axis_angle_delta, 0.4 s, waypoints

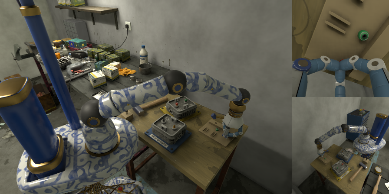R 685 -106 21, 1 0 -100, 93 38 1, 0, tips 0 -9 133, 6 2 134, -6 3 134. Base. Camera 111 -560 708, 23 79 -56, 95 -31 -5

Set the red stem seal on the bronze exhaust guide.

position: -0.3 -0.2 -0.1; rotation: 0.07 0.33 -0.94 0.7; thumb: 0.0 0.3 -0.1; index: -0.6 -0.2 -0.3; middle: 0.6 -0.2 -0.3
base: 0.0 0.0 0.0
